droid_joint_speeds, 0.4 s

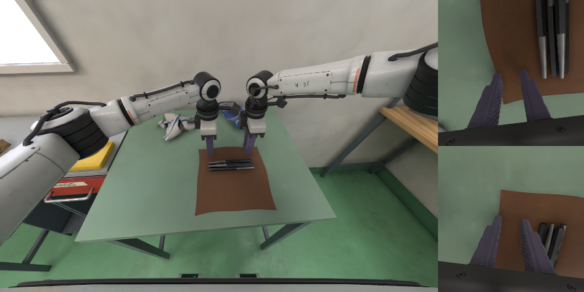R joints 104 18 -121 76 -69 69 137, 537 -115 873, 0 0 -100, -100 -6 0, 29. L joints 80 10 -82 69 79 -93 -29, 529 34 873, 0 0 -100, -100 -6 0, 28. Torso joints 349. Base. Head 0 48. Camera 149 0 1317, 67 0 -74, 0 -100 0

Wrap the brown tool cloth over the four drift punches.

[-0.04, -0.01, -0.01, -0.01, -0.02, -0.03, 0.00, 0.77, -0.03, -0.01, -0.01, -0.03, -0.02, 0.03, -0.02, 0.76, 0.000, 0.000, 0.000, 0.000, 0.00, 0.00]
